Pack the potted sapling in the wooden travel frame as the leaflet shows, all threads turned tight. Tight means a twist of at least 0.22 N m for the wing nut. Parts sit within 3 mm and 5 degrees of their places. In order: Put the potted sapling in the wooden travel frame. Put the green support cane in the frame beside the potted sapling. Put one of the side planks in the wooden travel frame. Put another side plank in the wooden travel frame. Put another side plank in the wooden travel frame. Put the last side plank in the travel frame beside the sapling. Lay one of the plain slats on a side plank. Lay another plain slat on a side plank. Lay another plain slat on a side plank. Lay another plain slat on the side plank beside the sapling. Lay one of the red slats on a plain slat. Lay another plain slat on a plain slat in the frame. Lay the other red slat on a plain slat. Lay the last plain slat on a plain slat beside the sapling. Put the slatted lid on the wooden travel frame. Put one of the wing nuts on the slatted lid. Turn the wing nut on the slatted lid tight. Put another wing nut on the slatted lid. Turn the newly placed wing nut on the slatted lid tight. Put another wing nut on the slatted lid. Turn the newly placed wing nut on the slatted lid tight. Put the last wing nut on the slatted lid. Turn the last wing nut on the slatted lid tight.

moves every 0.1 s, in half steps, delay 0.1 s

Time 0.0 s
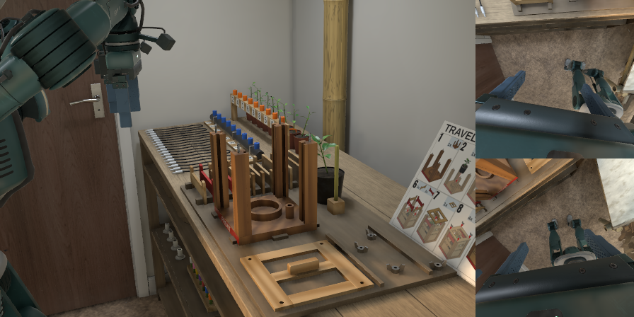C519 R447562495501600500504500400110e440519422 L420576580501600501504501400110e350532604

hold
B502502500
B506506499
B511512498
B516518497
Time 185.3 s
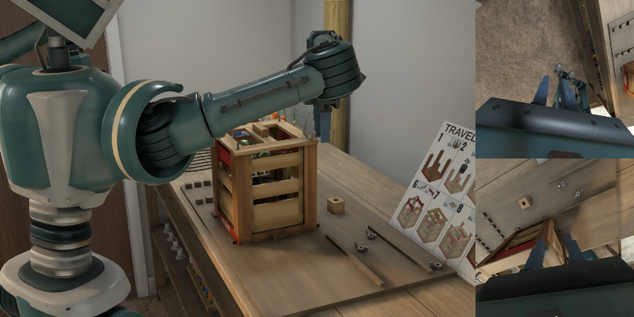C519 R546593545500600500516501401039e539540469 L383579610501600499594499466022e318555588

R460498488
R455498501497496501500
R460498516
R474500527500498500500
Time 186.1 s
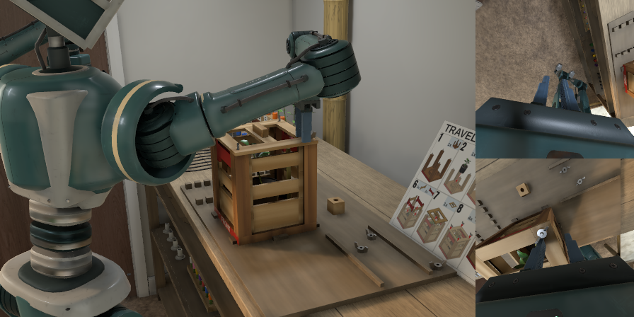C519 R537593550500600499519499402039e538539476 L383579610501600500594499466022e318555588

R542500513502498501500e499498510
R544500501
R539500486500498500500
R526502473
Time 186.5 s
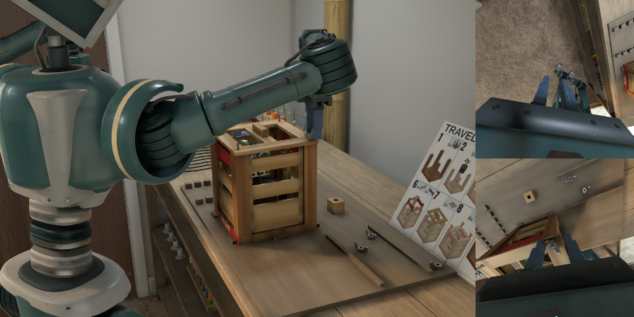C519 R545592552499600500521500402039e539539477 L383579610501600500594499466022e318555588

R512500466500498500500
R498500463
R482500466501498498500
R467500473
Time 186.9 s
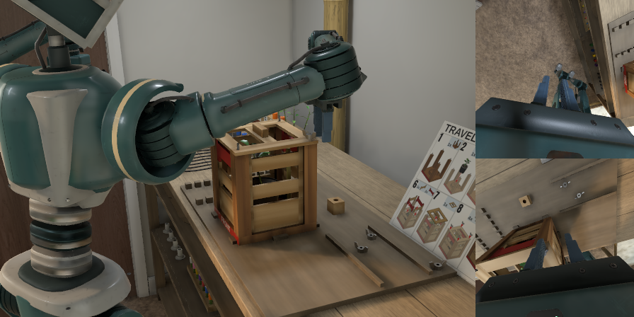C519 R547593545499600500522501402039e540540470 L383579610501600499594499466022e318555588

R458498487498498499500
R456498499497496501500
R461500514
R472500524
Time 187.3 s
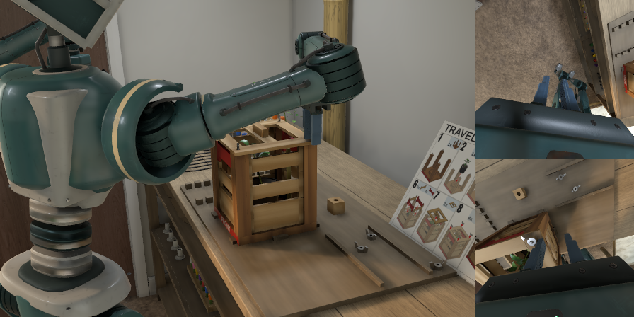C519 R538592543500600500524500403039e540540469 L383579610501600499594499466022e318555588

R489500532500498500500e494490530
R502500537502496501500e492490533
R518500534
R531500526500498500500
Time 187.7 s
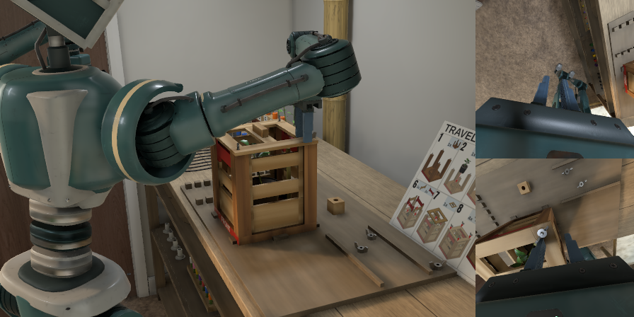C519 R537593550500600500526500403039e538539476 L383579610501600500594499466022e318555588

R541500515500498500500
R545502503500498500500
R540502489500498500500
R530500477
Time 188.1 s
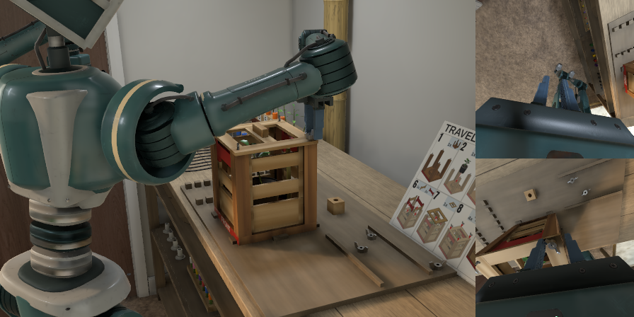C519 R545593552499600500527500404039e539540477 L383579610501600499594499466022e318555588

R513500469500498500500
R500500464
R485500465501498498500
R470498470
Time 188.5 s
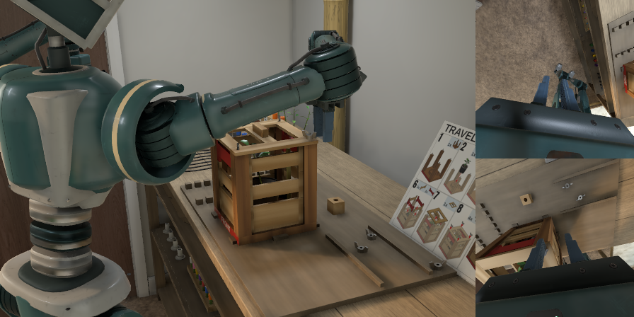C519 R547593545499600500528500404039e540541470 L383579610501600499594499466022e318555588

R459498483498498499500e499492485
R456498497497496501500e497490501
R462500512e497492514
R471500522e496494522
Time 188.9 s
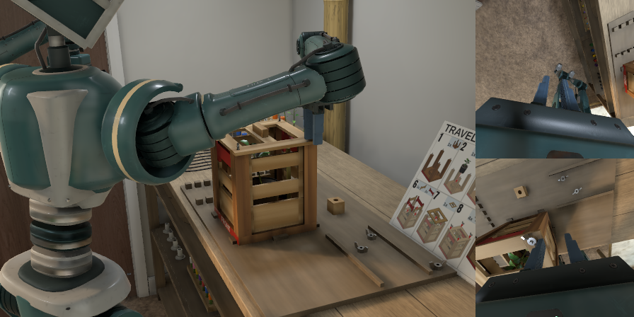C519 R539592543500600500530500405039e539539469 L383579610501600500594499466022e318555588

R485502531500498500500e496496530
R500500536e494496534
R518500532502496501500
R529500525502498501462
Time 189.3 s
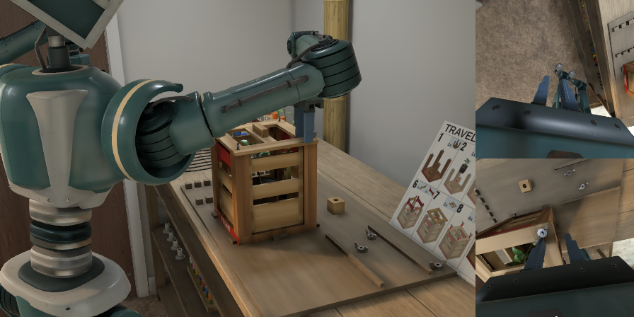C519 R537593549500600500531500405039e539539476 L383579610501600500594499466022e318555588

R520500520500500500500
R507500515
R501500509
R499500502500506500500
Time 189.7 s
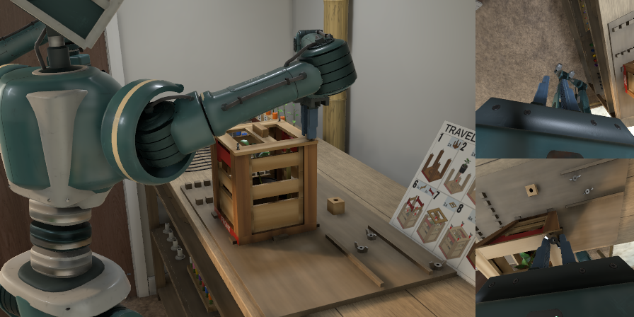C519 R540593553500600499532500405016e538539479 L383579610501600499594499466022e318555588

R499500502500536500500
R500500500500570500500
R500500500501586498500e496488499
R500500500501588498500
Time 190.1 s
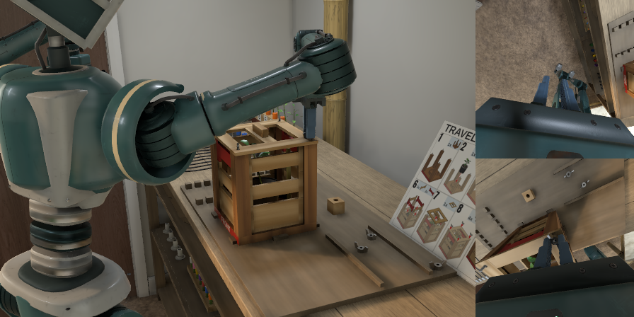C519 R540593553499600500498500400015e538538479 L383579610501600500594499466022e318555588

R500500500500590500500
R500500500500586500500e496488501
R500500500498554499500
R500500500498522499500
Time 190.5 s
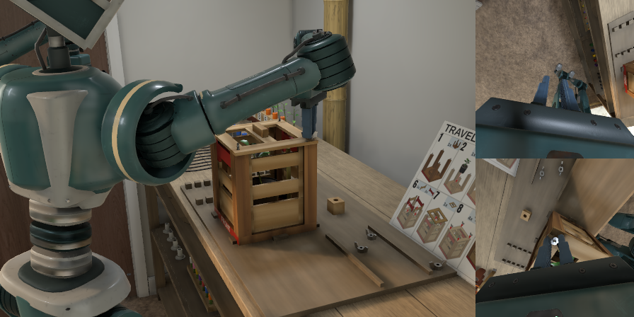C519 R540593553499600501441500419015e537536479 L383579610501600500594499466022e318555588

hold
hold
R500500500500492500514
R500500500500482500500
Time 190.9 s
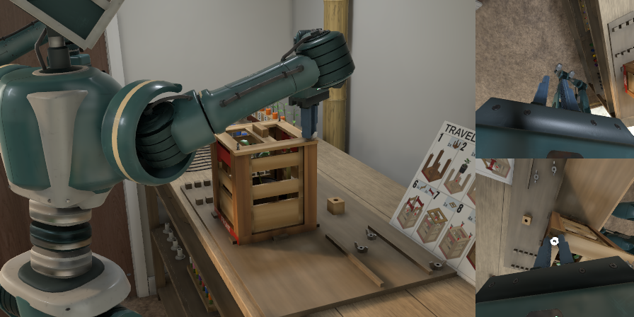C519 R540593553500600500439500421015e537536479 L383579610501600500594499466022e318555588

R500500500500486500500
R500498500
R500482500
R500466500
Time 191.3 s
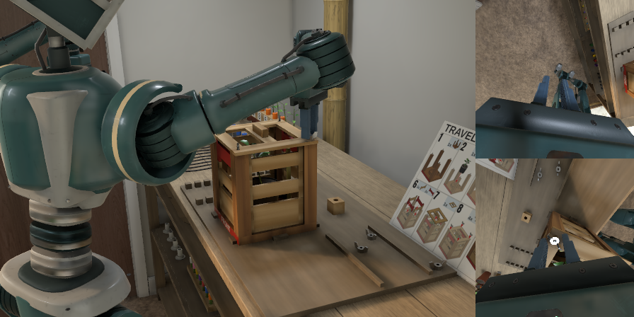C519 R540592553500600500446500416029e537536479 L383579610501600500594499466022e318555588

R505466498
R513474492
R533488480
R547500470500502500500
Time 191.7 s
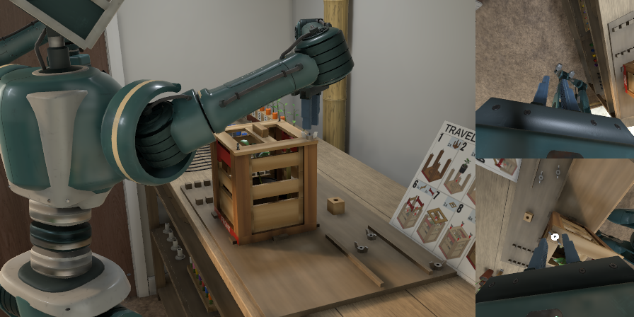C519 R542585552500600500446500416029e537535477 L383579610501600499594499466022e318555588

R547520464500506500500
R541538463500508500500e509514467
R532552463500510500500
R529558461500512500500
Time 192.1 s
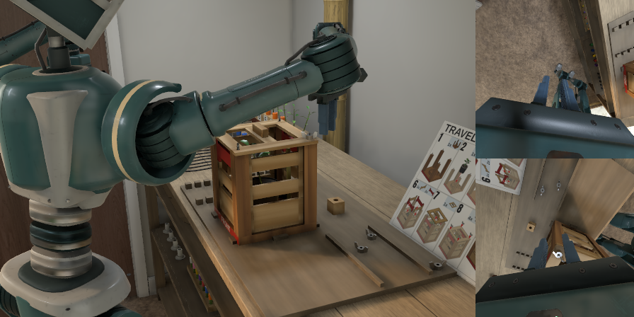C519 R552591544499600500442500418029e539538470 L383579610501600500594499466022e318555588

R527564459500514500500
R527566459500514500500
R527568461500516500500
R527570461500516500500
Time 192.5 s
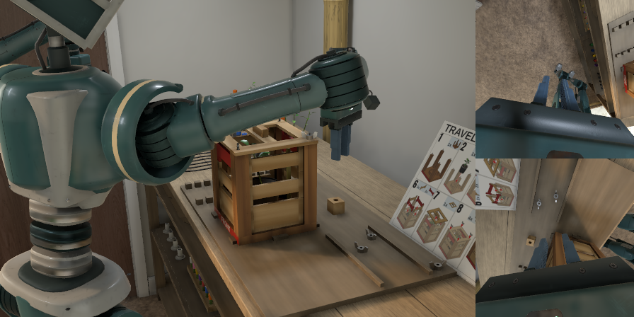C519 R558605535499600501434500425029e541545462 L383579610501600499594499466022e318555588

R524572462500516500500e504526472
R523574464500516500500e502520477
R522574468501514498500
R519578471501512498500
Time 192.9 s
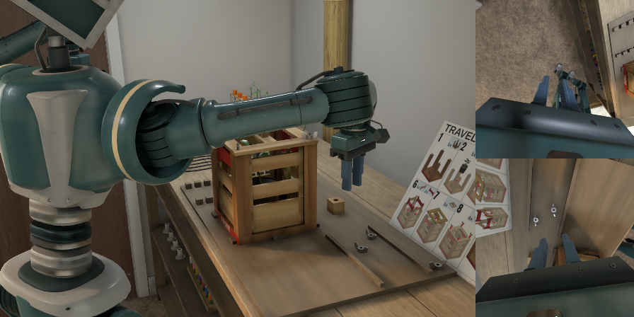C519 R563621527499600501425500434029e541551457 L383579610501600499594499466022e318555588

R515584476500510500500
R513586481500508500500
R507570487e503534499
R504546495e501524498
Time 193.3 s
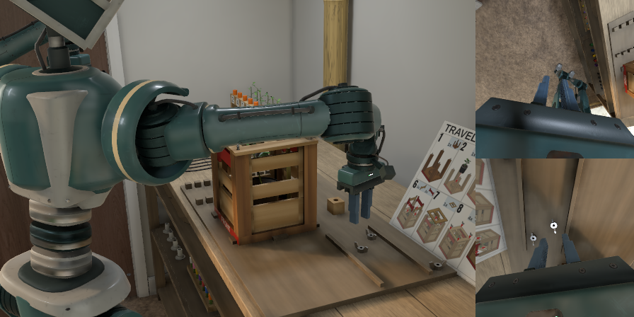C519 R566639522500600500421500439029e542558457 L383579610501600500594499466022e318555588

R501522498
hold
R500500500
hold
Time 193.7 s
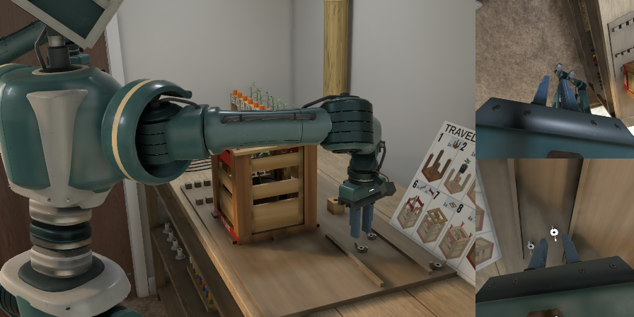C519 R566643522500600501421501439029e542559457 L383579610501600499594499466022e318555588

hold
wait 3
R501514498
R503528499
R503536499
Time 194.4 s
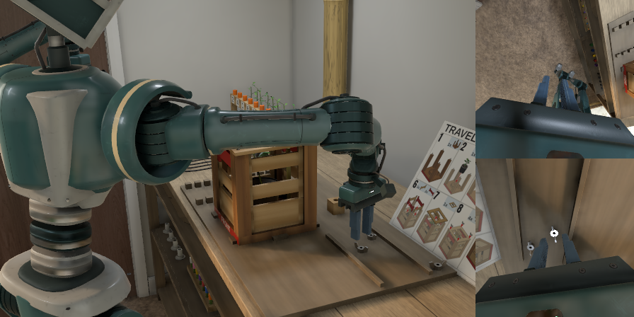C519 R567646522500600501421500439029e542560458 L383579610501600500594499466022e318555588

R500536500
R500534500
R500528500502500501471
R500516500
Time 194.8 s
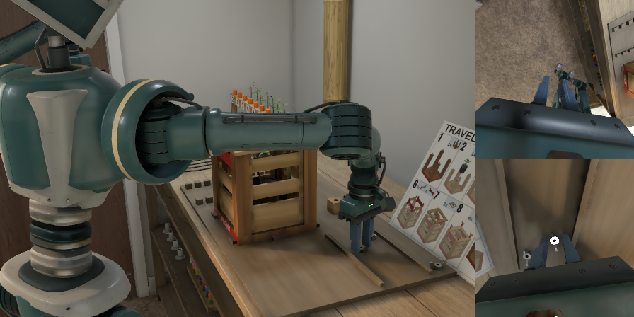C519 R567653522500600501421501439029e543563460 L383579610501600499594499466022e318555588

R500504500
hold
hold
hold
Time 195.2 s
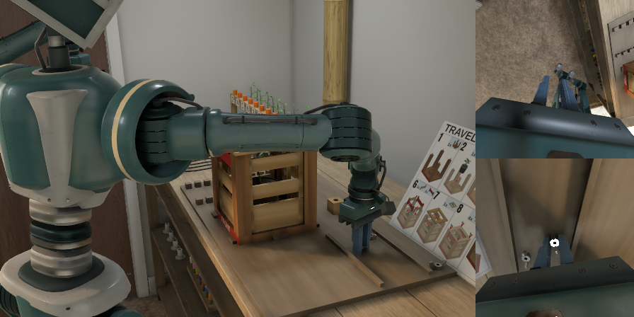C519 R567654522500600501421501439016e543564460 L383579610501600499594499466022e318555588

R500496500
R500480500
R500462500
R493442502500490500500e497472484
R484428503498480499500
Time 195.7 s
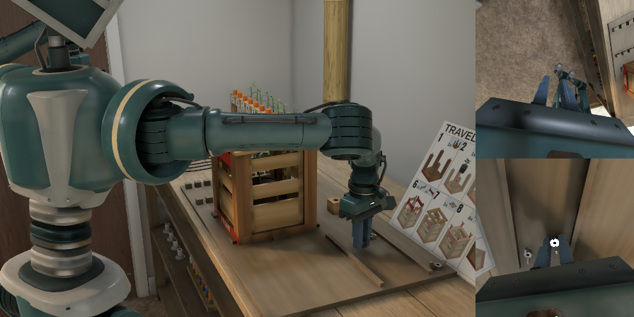C519 R567648522500600501421501438016e542560457 L383579610501600499594499466022e318555588

R475426504498470499500
R469428504500464500500
R463430504500458500500
R456430504500454500500
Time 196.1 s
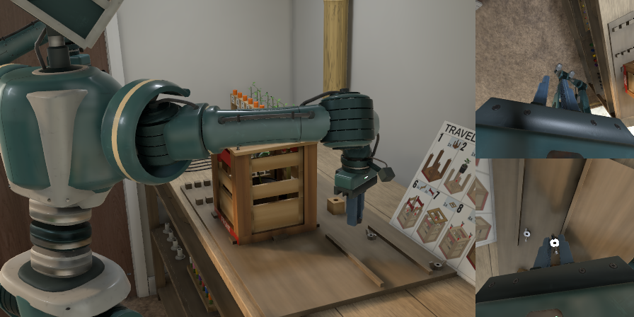C519 R561632523500600501438501421016e541556452 L383579610501600499594499466022e318555588

R454434503497450501500
R452436504497448501500
R449438505500446500500e496476494
R446438504500444500500
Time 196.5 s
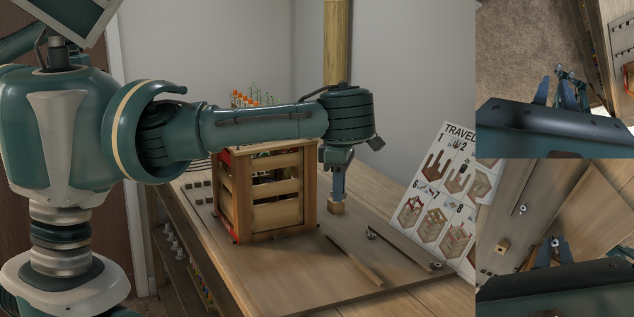C519 R550618524500600501473501404016e540552450 L383579610501600499594499466022e318555588

R443440505499442502500
R442444507499440502500
R439448510500440500500
R436450513500440500500
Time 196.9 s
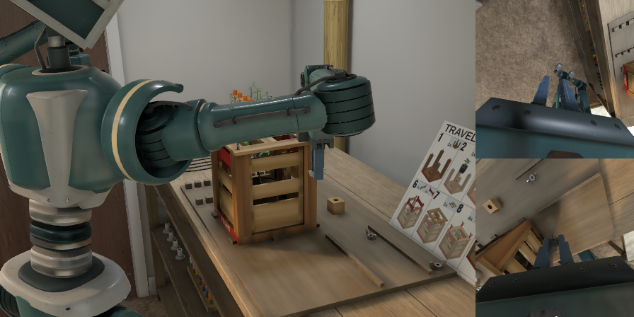C519 R538605525500600501517501401016e540548450 L383579610501600499594499466022e318555588

R435450515499440502500
R432452518497440501500e498466531
R431456522499442502500
R431456522500446500500
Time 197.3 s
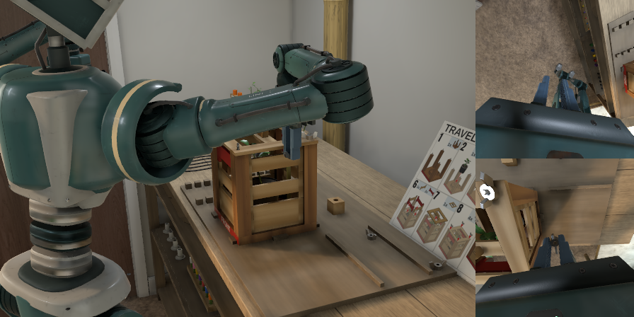C519 R523594529500600500559500419016e540542457 L383579610501600500594499466022e318555588

R431460522500450500500
R430464524499452502500
R429468526499458502500
R431474527499464502500
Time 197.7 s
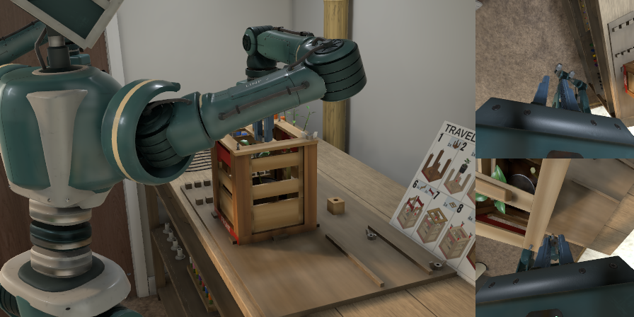C519 R508586534500600500585500447016e538536468 L383579610501600500594499466022e318555588

R444488520500474500500e487476544
R460502516500484500500
R480506508501492503500
hold
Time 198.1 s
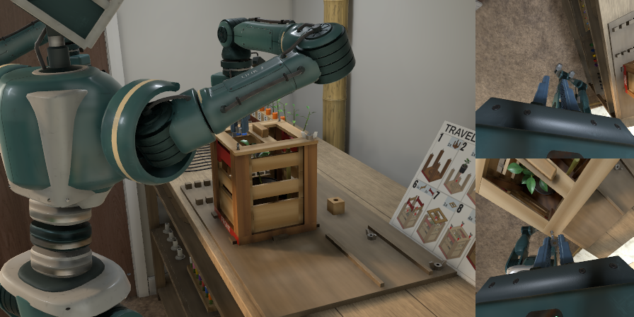C519 R497584539500600499593500462016e536532475 L383579610501600500594499466022e318555588

hold
hold
hold
hold
hold
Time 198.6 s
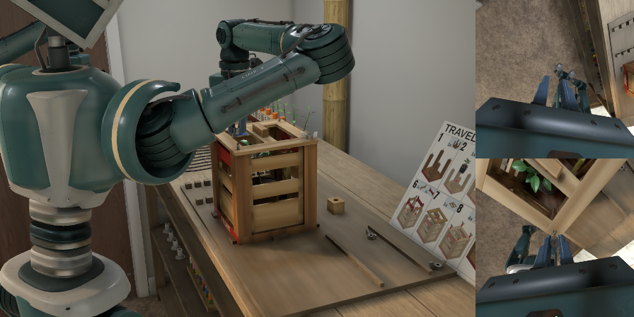C519 R497584539499600500593501463016e536533475 L383579610501600499594499466022e318555588

R500508500501500498500
R499518502
R499522502
R500522500
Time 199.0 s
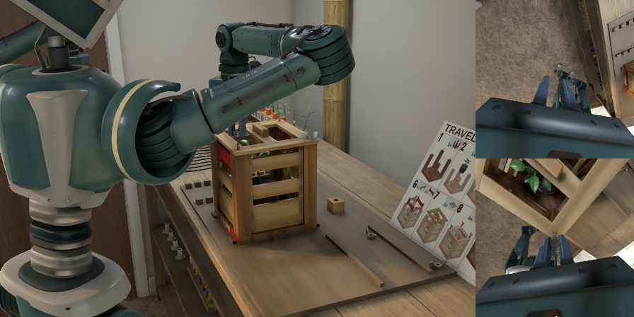C519 R497587539500600500593500463016e537534476 L383579610501600499594499466022e318555588

R500522500501500498500
R500520500
R500512500
hold
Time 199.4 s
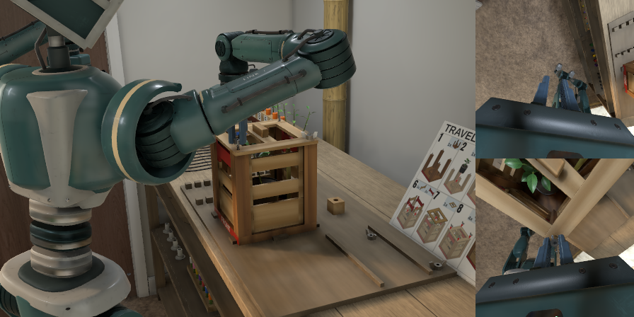C519 R497591539501600500593500462016e537535476 L383579610501600499594499466022e318555588

hold
R500500500
R500502500
R500508500
R500512500500506500500
R500510500500544500500
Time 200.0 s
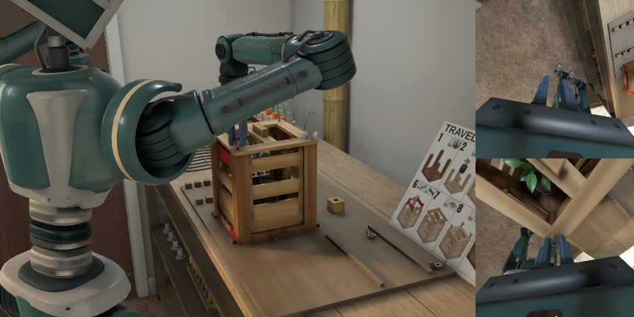C519 R497593539501600500592500461016e537536476 L383579610501600499594499466022e318555588

R500504500500580500523e495484496
R500500500500560500500
R500500500500522500500
hold
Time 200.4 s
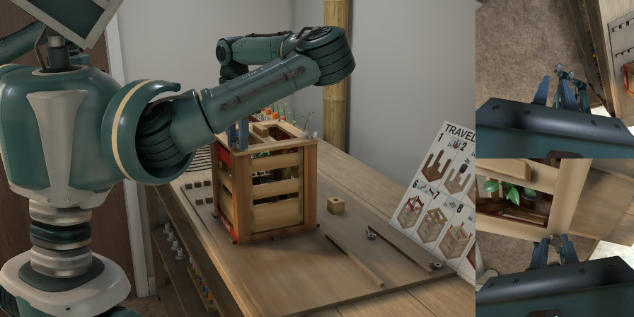C519 R497593539500600500570500429035e537534476 L383579610501600499594499466022e318555588

hold
hold
R502500501
R519500507
R537500509
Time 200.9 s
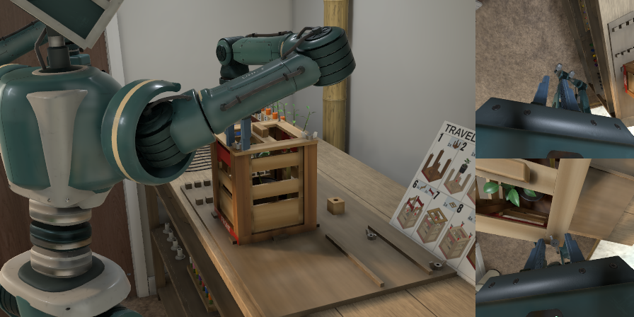C519 R499593540500600500570500429039e537534475 L383579610501600500594499466022e318555588

R541500504500498500500
R536500494
R526500480500498500500
R518500468
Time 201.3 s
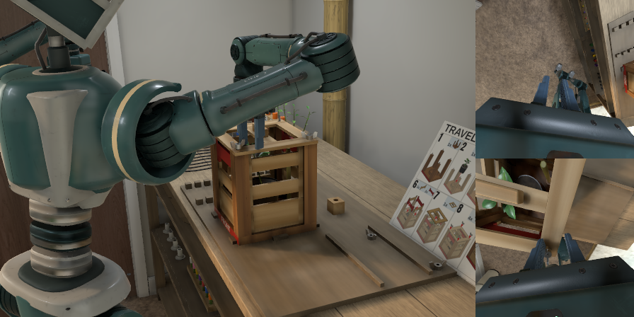C519 R506593538500600500571500430039e538537471 L383579610501600499594499466022e318555588

R503500463501498498500
R486500461
R473498467500498500500
R464498475497496501500
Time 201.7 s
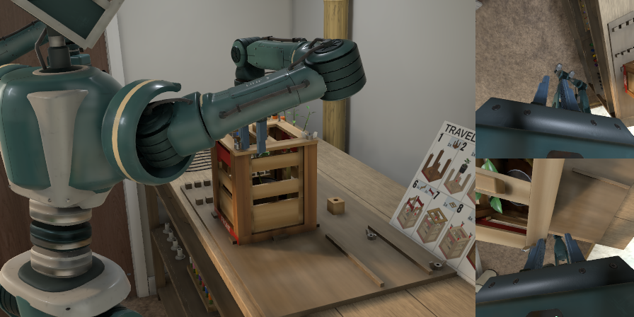C519 R504593531501600501572500431039e539538464 L383579610501600499594499466022e318555588

R462500489
R464502506500498500500
R473500522500498500500e492482533
R480500531500496500500
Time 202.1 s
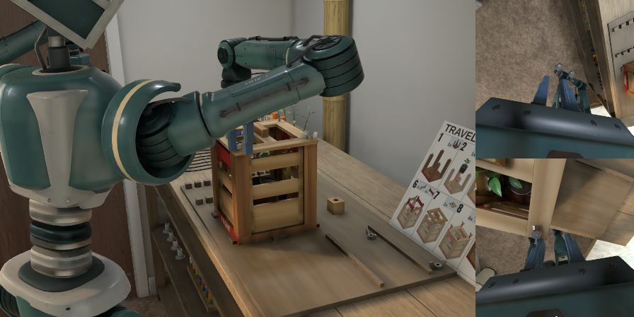C519 R497593531501600500573499432038e538536469 L383579610501600500594499466022e318555588

R497500539
R511500540
R526500535500498500500
R536500525
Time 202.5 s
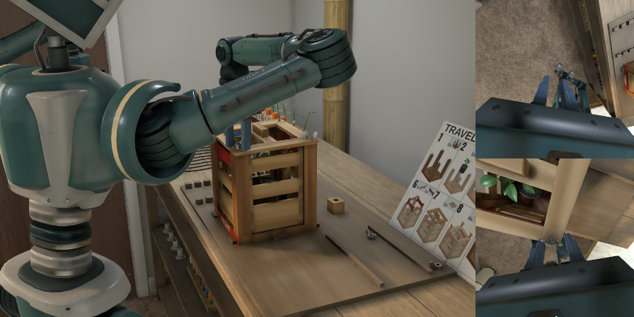C519 R499593539501600500575500433039e537535475 L383579610501600500594499466022e318555588

R538500511500498500500
R537500496
R530500481502498501500
R520500469
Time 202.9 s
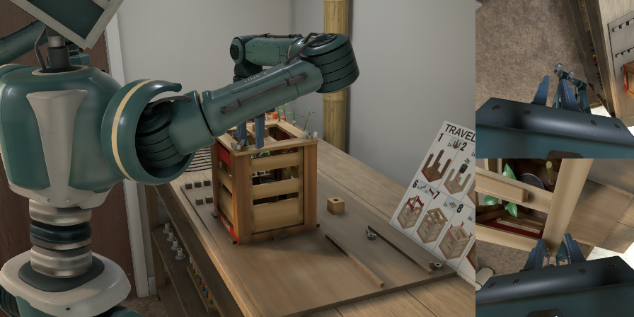C519 R506593539500600501575500434039e539537471 L383579610501600499594499466022e318555588

R503500461500498500500
R489500460498498499500e500496470
R476500466498498499500
R467500473
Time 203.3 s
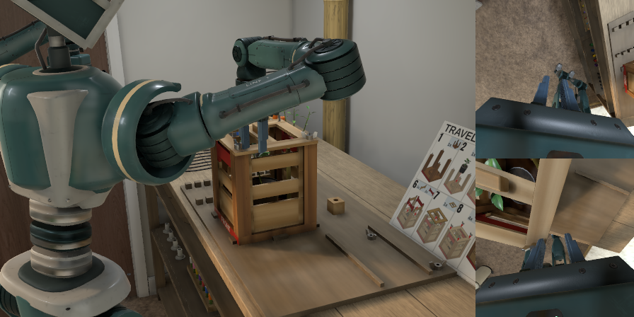C519 R505593531500600500576500435039e539537465 L383579610501600499594499466022e318555588

R462500487500498500500
R463500504500496500500
R472500520
R480500531
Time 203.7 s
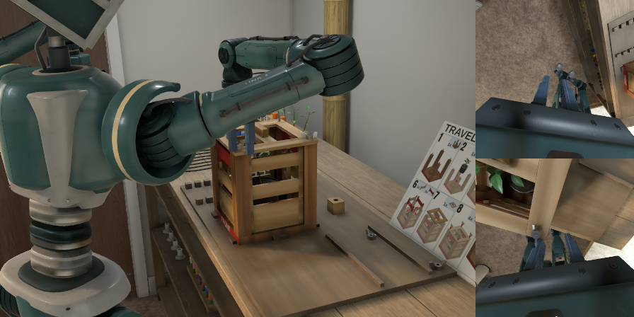C519 R498593531501600500577499437038e538536469 L383579610501600500594499466022e318555588

R493500538500498500500
R509500541502496501500
R523500538
R534500529
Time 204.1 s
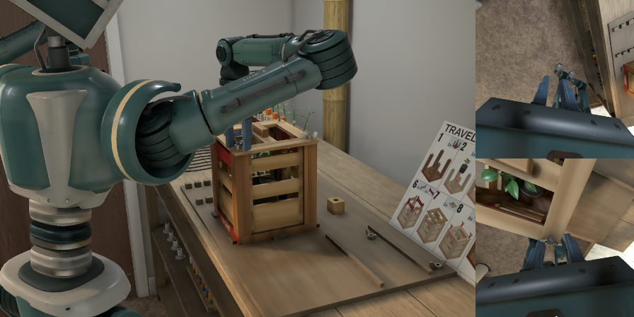C519 R499593539500600500579500438039e537536475 L383579610501600500594499466022e318555588

R538500513500498500500
R537500498
R531500484e504502472
R521500471500498500500
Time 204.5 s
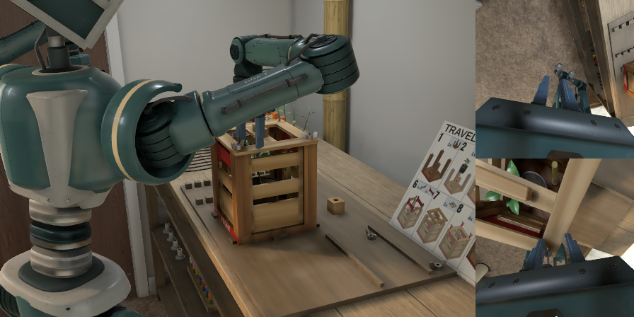C519 R506593539500600501579500439039e538537472 L383579610501600499594499466022e318555588

R507500462
R491500459
R477500462498498499500
R468500472498496499500
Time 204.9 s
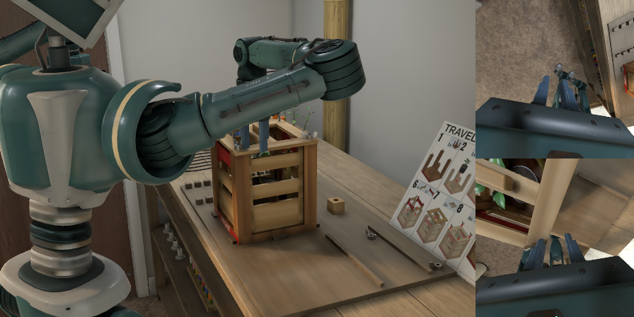C519 R505593532500600501580500440039e539538465 L383579610501600499594499466022e318555588

R464500487
R463500502500498500500
R469500516500498500500
R477500528
